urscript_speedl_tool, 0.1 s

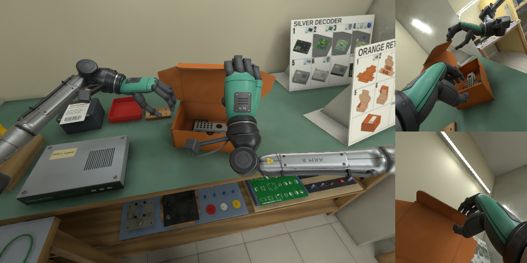R 74 202 399, 1 19 98, 3 -98 19, 39, tips 15 21 125, 21 74 126, 4 74 126, -12 74 122, -27 77 109. L -108 315 419, 53 85 -5, -85 53 -4, 35, tips 15 -22 124, 22 -72 125, 4 -71 125, -13 -73 122, -28 -75 109. Base. Head 7 34. Camera 437, -1 70 72, 100 2 0

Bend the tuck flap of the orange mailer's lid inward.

speedl(in_tool([-0.163, -0.025, -0.101, 0.86, 0.73, 0.13]), a=5) # right
rq_move(157) # right
set_thumb([0.000, 0.000, 0.000]) # right
set_index([0.000, 0.000, 0.000]) # right
set_middle([0.000, 0.000, 0.000]) # right
set_ring([0.000, 0.000, 0.000]) # right
set_little([0.000, 0.000, 0.000]) # right
speedl(in_tool([-0.014, 0.006, -0.062, 0.24, 0.04, -1.10]), a=5) # left
rq_move(159) # left
set_thumb([0.000, 0.000, 0.000]) # left
set_index([-0.010, -0.012, 0.000]) # left
set_middle([0.000, 0.000, 0.000]) # left
set_ring([0.000, 0.000, 0.000]) # left
set_little([0.000, 0.000, 0.000]) # left
set_base([0.000, 0.000, 0.00])
set_head([0.00, 0.00])
